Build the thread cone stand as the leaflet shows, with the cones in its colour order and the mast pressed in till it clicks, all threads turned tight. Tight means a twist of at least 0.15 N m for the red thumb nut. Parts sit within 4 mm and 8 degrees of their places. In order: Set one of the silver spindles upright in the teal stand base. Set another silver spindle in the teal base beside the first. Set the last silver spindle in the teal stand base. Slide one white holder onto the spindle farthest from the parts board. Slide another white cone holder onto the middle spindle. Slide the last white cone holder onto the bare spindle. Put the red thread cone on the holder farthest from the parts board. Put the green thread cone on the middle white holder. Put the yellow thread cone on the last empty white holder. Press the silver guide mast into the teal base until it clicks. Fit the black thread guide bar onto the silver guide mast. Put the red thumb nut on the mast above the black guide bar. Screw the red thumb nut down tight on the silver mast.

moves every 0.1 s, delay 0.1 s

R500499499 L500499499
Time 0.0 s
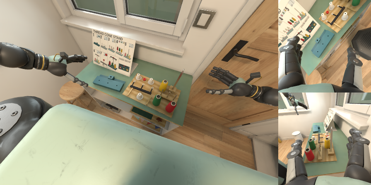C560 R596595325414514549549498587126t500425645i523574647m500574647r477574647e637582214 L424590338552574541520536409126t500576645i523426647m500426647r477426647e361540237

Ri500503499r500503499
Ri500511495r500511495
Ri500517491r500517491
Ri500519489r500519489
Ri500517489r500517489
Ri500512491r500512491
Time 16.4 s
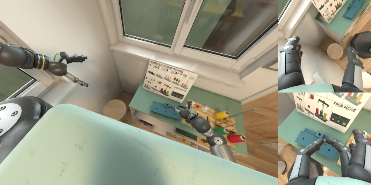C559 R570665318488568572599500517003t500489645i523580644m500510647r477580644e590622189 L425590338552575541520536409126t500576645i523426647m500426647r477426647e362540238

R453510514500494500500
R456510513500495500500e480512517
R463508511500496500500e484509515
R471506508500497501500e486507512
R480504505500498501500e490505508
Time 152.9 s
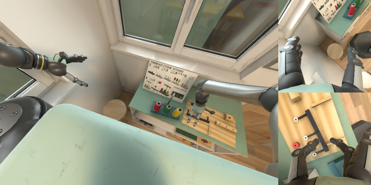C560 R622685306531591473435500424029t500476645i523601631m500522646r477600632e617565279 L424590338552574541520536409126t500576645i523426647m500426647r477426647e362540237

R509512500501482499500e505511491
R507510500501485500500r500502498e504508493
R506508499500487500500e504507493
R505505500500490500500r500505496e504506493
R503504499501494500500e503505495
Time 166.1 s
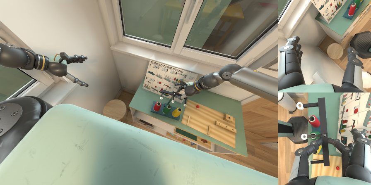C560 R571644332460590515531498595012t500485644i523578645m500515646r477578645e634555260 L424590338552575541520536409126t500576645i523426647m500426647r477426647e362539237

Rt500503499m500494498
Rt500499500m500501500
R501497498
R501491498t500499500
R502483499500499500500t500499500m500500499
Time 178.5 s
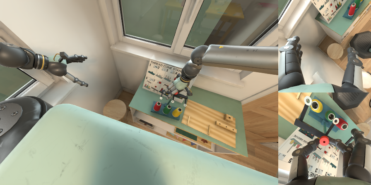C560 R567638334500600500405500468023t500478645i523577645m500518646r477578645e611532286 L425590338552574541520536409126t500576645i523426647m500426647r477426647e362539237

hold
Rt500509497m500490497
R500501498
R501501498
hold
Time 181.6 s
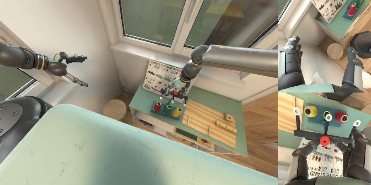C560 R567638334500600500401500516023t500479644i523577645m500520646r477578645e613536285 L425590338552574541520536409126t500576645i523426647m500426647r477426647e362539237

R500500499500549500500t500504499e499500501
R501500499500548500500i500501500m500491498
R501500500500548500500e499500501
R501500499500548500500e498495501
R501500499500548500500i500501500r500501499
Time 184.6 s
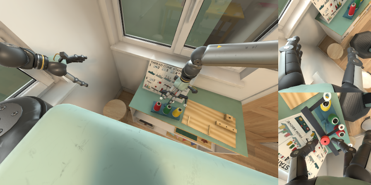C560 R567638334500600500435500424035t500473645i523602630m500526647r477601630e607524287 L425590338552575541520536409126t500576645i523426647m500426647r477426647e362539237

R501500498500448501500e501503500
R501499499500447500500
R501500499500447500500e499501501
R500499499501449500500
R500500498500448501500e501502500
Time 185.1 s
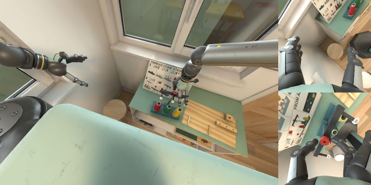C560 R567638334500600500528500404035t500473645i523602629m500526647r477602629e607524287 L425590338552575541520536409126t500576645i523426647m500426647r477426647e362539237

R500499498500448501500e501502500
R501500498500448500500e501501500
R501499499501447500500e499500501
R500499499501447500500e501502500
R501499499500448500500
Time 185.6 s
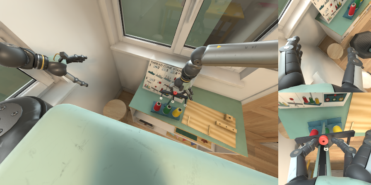C560 R567638334500600500596500471035t500473645i523602629m500526647r477602629e607525287 L425590338552575541520536409126t500576645i523426647m500426647r477426647e362539237

R501500498500449500500
R500499499500450501500
R500499498500461501500
R501499499501476500500
R501499499501489500500
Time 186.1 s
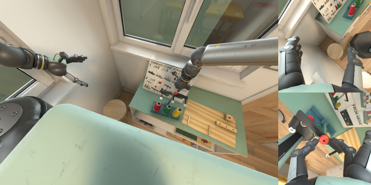C560 R567638334500600500582500558035t500473645i523602629m500526647r477602629e605521287 L425590338552574541520536409126t500576645i523426647m500426647r477426647e362539237

hold
R501500498500500500500
hold
hold
hold
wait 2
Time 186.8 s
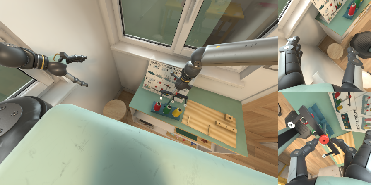C560 R567638334500600500576500565035t500473645i523602629m500526647r477602629e604520287 L425590338552575541520536409126t500576645i523426647m500426647r477426647e362539237

hold
R498499500t500503500m500495499
R497499501500501500500t500504500m500494499
R498499500500503500500t500504500m500494499
R500499499500507500500t500504500m500495500
R501499499500524500500t500504500m500495500
R501499499500543500500t500504500m500501500
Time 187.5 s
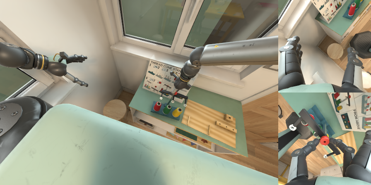C560 R566638335500600500579500561027t500476645i523602629m500521647r477602629e604521288 L425590338552574541520536409126t500576645i523426647m500426647r477426647e362539237

R501499498500551500500t500504500
R501499498500553500500t500501500i500499501m500494498
R501499499500554500500t500504498i500495504m500487496r500498502
R501500499500553500500i500494505r500495504
R500500498500553500500i500494505r500494505
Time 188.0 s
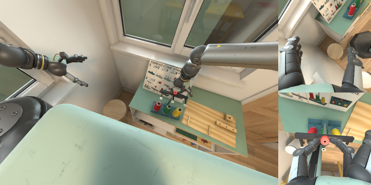C560 R566638335500600500596500473024t500479645i523601630m500520647r477602629e608528287 L425590338552575541520536409126t500576645i523426647m500426647r477426647e362539237

R499499498500552500500t500504499i500494505r500494505
R499499499500552500500i500493505m500490497r500494505
R499499499500553500500i500493505r500493505e502509500
R498499499500554500500i500493504r500493504
R498499500500553500500i500493504r500493504
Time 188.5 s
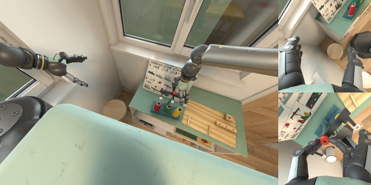C560 R566638334500600500529500404023t500479644i523591638m500520647r477593636e611535286 L424590338552575541520536409126t500576645i523426647m500426647r477426647e361539237

R499499500500553500500i500493504r500493504e499502501
R499499501500554500500i500493504
R499499501500553500500e499500501
R499499501500553500500m500489497r500496503e500497500
R499499500501553500500
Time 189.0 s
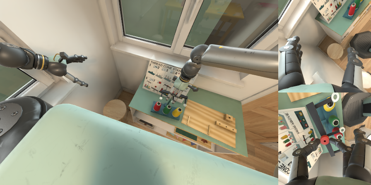C560 R566639334500600499433500425023t500479644i523582643m500520647r477585641e612538286 L424590338552574541520536409126t500576645i523426647m500426647r477426647e362539237

R500499501501553500500r500496502e500499500
R500499501500554500500
R500499501500553500500e497497502
R501499500500553500500e498496501
R501499500500553500500e500500500
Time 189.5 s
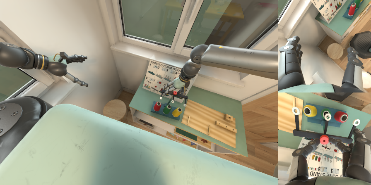C560 R566638334500600500401500517023t500478645i523581644m500518647r477580644e612538286 L425590338552574541520536409126t500576645i523426647m500426647r477426647e362539237

R501499500500554500500e500498500
R501499500500554500500
R500499500500553500500e499502501
R501499499500553500500t500506498m500492497e498497501
R501499499500553500500
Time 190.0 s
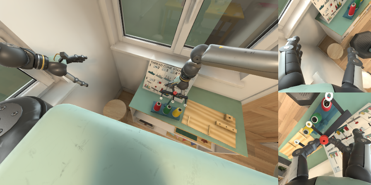C560 R566638335500600499463501593023t500477645i523581644m500518647r477580644e612538286 L425590338552575541520536409126t500576645i523426647m500426647r477426647e362539237

R500499499500549500500
R501499499500531500500
hold
Rt500505498m500494498
Rt500504499i500503498m500497499r500504498
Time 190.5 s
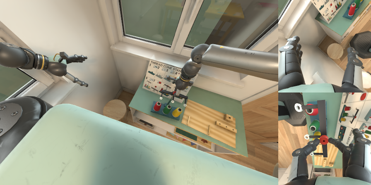C560 R566638335500600499530501595023t500477645i523581644m500518646r477580644e613540285 L425590338552575541520536409126t500576645i523426647m500426647r477426647e362539237

R500499499t500503499m500498499
R500499499501499500500t500501500i500501500m500499500r500501500
R500499499501494500500t500499500i500498501m500499500r500498501
R501499499500476500500m500501500e496491502
R500499499500458500500t500499500i500498501
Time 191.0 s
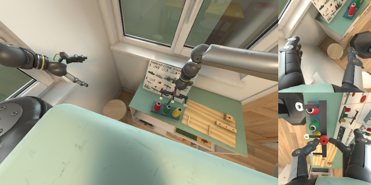C560 R566638335500600500521500598025t500476645i523582644m500519647r477582643e613540285 L425590338552575541520536409126t500576645i523426647m500426647r477426647e362539237

R500499499500450500500t500499500m500501500
R501500498500448500500t500497500m500503500
R501500498501447500500t500496500m500504500e495488502
R501500498501448500500t500495500
R501499499500448500500t500498500i500509495m500504500r500509495
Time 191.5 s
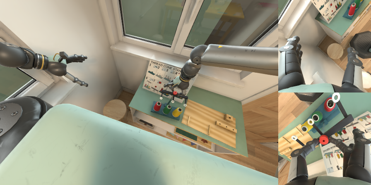C560 R566638334501600500432500574032t500473645i523581644m500522647r477580644e611534286 L425590338552575541520536409126t500576645i523426647m500426647r477426647e362540237

R501499498500448500500t500501500i500514492r500513492e492487503
R500499499500448501500i500516489r500514492
R500499499500448501500i500511492r500511493
R501500499500448500500i500508493r500509494e493488502
R501499498501448500500i500507495r500507494
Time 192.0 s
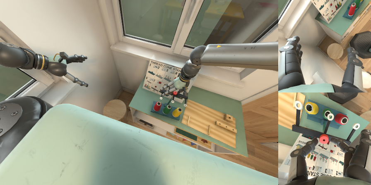C560 R566638335500600500401500483035t500472645i523597634m500525647r477596635e608528287 L425590338552574541520536409126t500576645i523426647m500426647r477426647e362539237

R501499498501448500500e497496501
R501499499500448500500r500502498
R501500499500448500500i500501499e499502501
R500499499500448500500r500502498
R501500498500448500500r500504496e501503500
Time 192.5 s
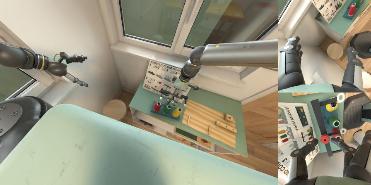C560 R566638335500600500460500408035t500473645i523602629m500525647r477599632e606524287 L425590338552575541520536409126t500576645i523426647m500426647r477426647e362539237

R500499499501447501500
R501500498500448501500r500504496e500503501
R501499499500448500500e500502501
R501499499501447500500e501502500
R500499499501447500500
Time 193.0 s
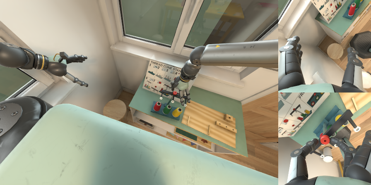C560 R566638335500600500555500416035t500473645i523603629m500525647r477598633e606525287 L425590338552574541520536409126t500576645i523426647m500426647r477426647e362539237

R500499498500448500500e499501501
R500499498500448500500r500504496
R501500499500448501500e501503500
R501499499500448501500
R501500498500447500500
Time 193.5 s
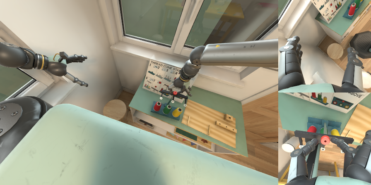C560 R566638335500600500600500500035t500473645i523603629m500525647r477598633e606524287 L425590338552575541520536409126t500576645i523426647m500426647r477426647e362539237

R500499499501449500500r500504496
R500499499501462500500
R501499498500476500500
R501499498500489501500
R501500499500497501500r500504496
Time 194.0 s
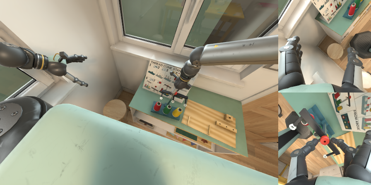C560 R566638335500600500575500566035t500473645i523603629m500525647r477598633e603520288 L425590338552574541520536409126t500576645i523426647m500426647r477426647e362539237

hold
hold
R501498499500501500500t500502500m500498500r500505495
R501498499500502500500t500506500m500494500
R501499499500503500500
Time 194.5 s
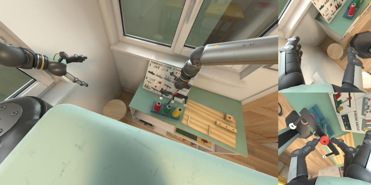C560 R566638335500600500575500566034t500473645i523603629m500524647r477598634e603520288 L425590338552575541520536409126t500576645i523426647m500426647r477426647e362539237

R501500498500506500500t500506500m500494500
R501499499500524500500t500506500m500494500
R501499499500543500500t500502499m500498499
R501499499500552499500t500505498i500498502m500493497r500503497
R501500499500553499500t500506498i500494505m500489496r500499500
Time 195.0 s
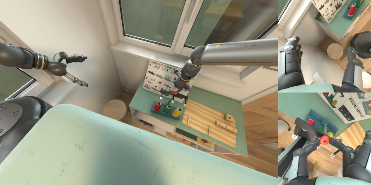C560 R566638335500600500597500525024t500478646i523603629m500520647r477598633e605523287 L425590338552574541520536409126t500576645i523426647m500426647r477426647e362539237

R501499499500553500500t500506498r500497503
R500498499500554500500t500506498i500494505r500496503e506511499
R500499498500553500500i500494505r500497502
R500499499500553500500t500506498i500493505r500497502
R500499499500553500500i500493505r500496503
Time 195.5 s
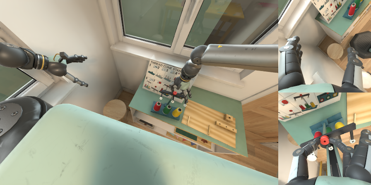C560 R566638335500600500572500431023t500479645i523595636m500519647r477592638e609530286 L425590338552575541520536409126t500576645i523426647m500426647r477426647e362539237

R499499499500553500500i500494504r500495503
R499499500500553500500i500494504r500497502e502509500
R499499500500553500500
R499498500500553500500r500498501e501507500
R499498500500553500500e497500502
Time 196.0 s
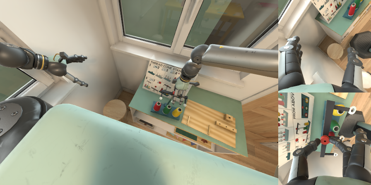C560 R567638334500600500469500405023t500480645i523586642m500520647r477588641e612537286 L424590338552575541520536409126t500576645i523426647m500426647r477426647e362539237

R499499501500553500500
R499499501500554500500e499499501
R500498501500553500500r500498501e497498502
R500498501500553500500e499502501
R500499501501553500500e498499501
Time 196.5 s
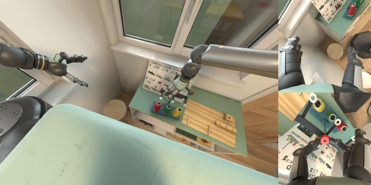C560 R566639334500600499406500466023t500480645i523585642m500520647r477585642e612537286 L424590338552574541520536409126t500576645i523426647m500426647r477426647e362540237

R500499501501553500500
R500498501500554500500r500498501e498498501
R501499501500553500500e498496501
R501499501500553500500e500498500
R501499501500553500500e500498500
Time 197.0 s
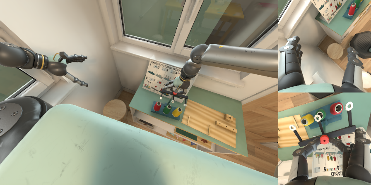C560 R566638334500600499422501563023t500479645i523585642m500519647r477583643e612537286 L425590338552574541520536409126t500576645i523426647m500426647r477426647e362539237

R501499501501553500500
R501498501501554500500e500500500
R502499500500554500500e500499500
R501499500500550500500
R501499500500531500500
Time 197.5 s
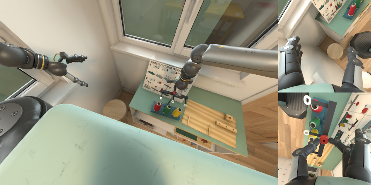C560 R566638335500600500511501599022t500478645i523585642m500518647r477582643e612537286 L425590338552575541520536409126t500576645i523426647m500426647r477426647e362539237

hold
hold
R501499499501500500500
hold
hold
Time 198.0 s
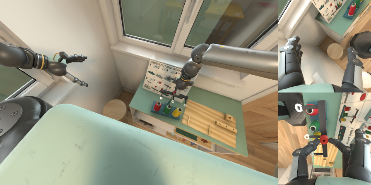C560 R566638335500600500530500596022t500478645i523585642m500518647r477582643e613539285 L425590338552574541520536409126t500576645i523426647m500426647r477426647e362539237

R501499499500498500500t500505499m500494498r500499500
R501499499500494500500t500502499m500498499
R501499499500476500500t500499500m500501500r500501500e495493503
R501499499501458500500r500501500
R501500499501449500500t500499500m500501500
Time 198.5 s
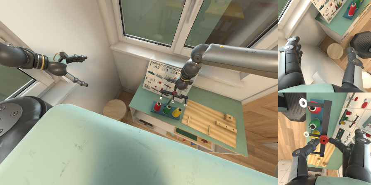C560 R566638335500600500504500600025t500476645i523585642m500518647r477583643e612538286 L425590338552574541520536409126t500576645i523426647m500426647r477426647e362540237

R501500499500448500500m500502500e494488503
R501500499500447500500t500497500m500503500
R500499499500448500500t500495500i500506496m500506500r500506496
R500500498500448500500i500510493r500511493e492487503
R500499498501448501500t500498500i500513490r500516489
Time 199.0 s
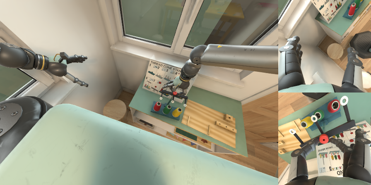C560 R566638335500600500419501558032t500473645i523588641m500523647r477585642e610532287 L425590338552575541520536409126t500576645i523426647m500426647r477426647e362539237

R500499498500448501500t500501500i500511492r500513491
R501499498500448500500i500508493r500509493e491488503
R501499499501448500500i500505496r500505495
R500499499501448500500e499497500
R500500499500447500500i500504497r500504497
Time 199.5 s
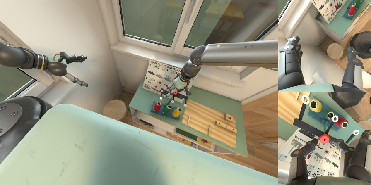C560 R566638335500600500407500464035t500473645i523600632m500525647r477599632e607525287 L425590338552575541520536409126t500576645i523426647m500426647r477426647e362539237

R501500498500448500500r500504496e500503501
R501499499500448500500i500502498
R501500499500448501500e499500501
R501499499501447501500r500501499
R501499498501448500500e500502500
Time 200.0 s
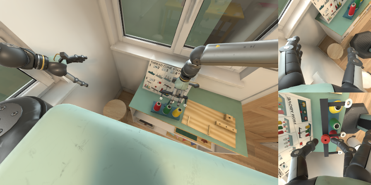C560 R566638335500600500481500402035t500473645i523603629m500525647r477602629e606525287 L425590338552574541520536409126t500576645i523426647m500426647r477426647e362540237

R500499498500449500500
R500500498500449500500e500503501
R500499499501448500500
R501500499500448500500e501501500
R501499499500448500500
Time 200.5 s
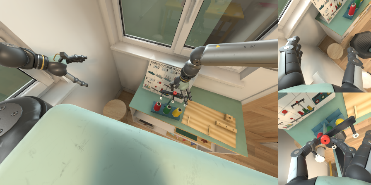C560 R566638335500600500571500430035t500473645i523602629m500525647r477603629e606524287 L425590338552575541520536409126t500576645i523426647m500426647r477426647e362539237

R501499499500448501500e501502500
R500499499500448501500
R501500498501448500500e501503500
R501499498501448500500
R501499498500450500500
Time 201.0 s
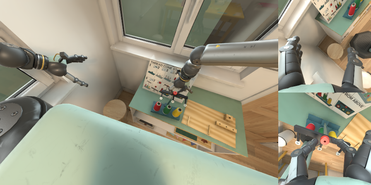C560 R566638335500600500598500522035t500473645i523602629m500525647r477603629e606524287 L425590338552575541520536409126t500576645i523426647m500426647r477426647e362539237

R500499499500463500500
R500499499500476500500
R501499499500489500500
hold
hold
